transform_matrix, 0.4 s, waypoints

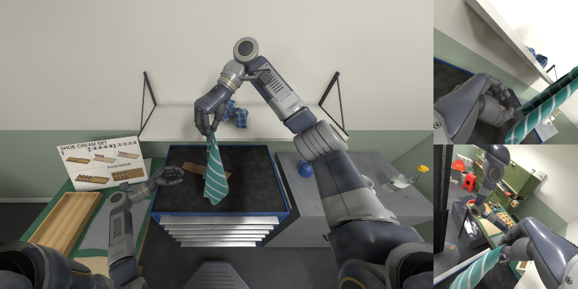R 444 23 1407, -23 9 -97, -56 80 21, 0, tips 14 44 124, 23 51 126, 4 50 126, -12 47 122, -28 49 109. L 451 158 1154, 1 -99 -12, -99 1 -11, 22, tips 16 -30 123, 21 -66 124, 4 -68 125, -12 -69 122, -28 -71 109. Base. Head 0 46. Camera 116 2 1698, 70 0 -72, 0 -100 0
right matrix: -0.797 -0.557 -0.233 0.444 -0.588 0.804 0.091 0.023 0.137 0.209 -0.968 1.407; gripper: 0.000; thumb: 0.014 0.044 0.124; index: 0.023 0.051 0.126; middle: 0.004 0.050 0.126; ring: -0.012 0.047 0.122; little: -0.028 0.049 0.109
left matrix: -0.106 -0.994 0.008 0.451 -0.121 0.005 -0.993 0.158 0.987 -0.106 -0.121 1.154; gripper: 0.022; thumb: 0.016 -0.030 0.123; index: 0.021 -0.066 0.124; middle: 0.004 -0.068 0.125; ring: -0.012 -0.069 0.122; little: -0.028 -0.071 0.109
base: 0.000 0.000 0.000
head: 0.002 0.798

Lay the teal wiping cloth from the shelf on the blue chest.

right matrix: -0.797 -0.557 -0.233 0.443 -0.588 0.803 0.091 0.022 0.137 0.209 -0.968 1.407; thumb: 0.018 0.066 0.115; index: 0.020 0.038 0.121; middle: 0.005 0.042 0.122; little: -0.028 0.048 0.109
left matrix: -0.070 -0.998 0.002 0.473 -0.002 -0.002 -1.000 0.094 0.998 -0.070 -0.002 1.126; gripper: 0.029; thumb: 0.015 -0.025 0.125; index: 0.021 -0.069 0.125; middle: 0.004 -0.068 0.126
